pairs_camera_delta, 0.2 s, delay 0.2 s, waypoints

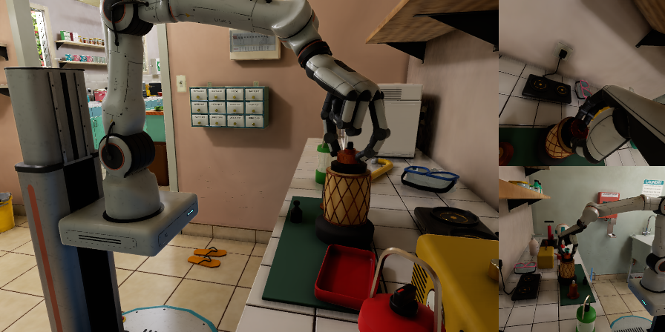R 206 -33 645, 1 97 26, 73 17 -66, 39, tips 21 37 176, 34 97 177, 8 97 177, -14 61 79, -31 60 72. Base. Camera 342, -1 -96 -27

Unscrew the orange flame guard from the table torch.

position x=+0 y=+0 z=-1 rotation rx=-0.4 ry=-34.1 rz=-10.0 grip=-15 thumb thumb_x=+1 thumb_y=+18 thumb_z=-4 index index_x=-1 index_y=-9 index_z=-2 middle middle_x=+0 middle_y=-9 middle_z=-3 ring ring_x=+0 ring_y=+0 ring_z=+0 little little_x=+1 little_y=+0 little_z=+0 | base forward=+0 left=+0 turn_left=+0.0
